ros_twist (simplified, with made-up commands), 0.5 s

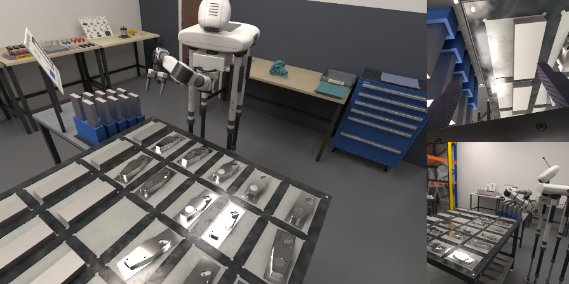R 387 -290 212, 38 -7 -92, 13 99 -3, 96. Base. Camera 1580 460 820, -78 -23 -58, -32 94 6

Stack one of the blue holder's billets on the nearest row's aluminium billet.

twist: {linear: {x: -0.095, y: -0.195, z: -0.088}, angular: {x: -0.03, y: -0.29, z: -0.10}}
gripper: {position: 0.096}
cmd_vel: {linear: {x: 0.000, y: 0.000}, angular: {z: 0.000}}
